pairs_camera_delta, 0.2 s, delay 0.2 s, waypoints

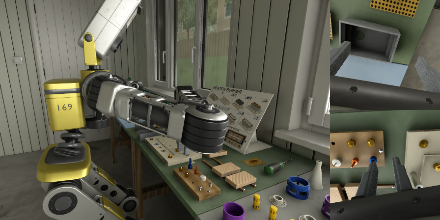R 68 149 716, 1 97 24, -58 -19 79, 26. L -169 59 1197, 1 97 23, -91 10 -40, 110. Base. Camera 398, -1 -97 -23

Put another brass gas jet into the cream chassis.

R: position x=+5 y=+17 z=-32 rotation rx=-0.7 ry=-24.6 rz=-6.1 | L: position x=+0 y=+0 z=+0 rotation rx=+0.1 ry=+0.3 rz=+0.0 | base forward=+0 left=+0 turn_left=+0.0
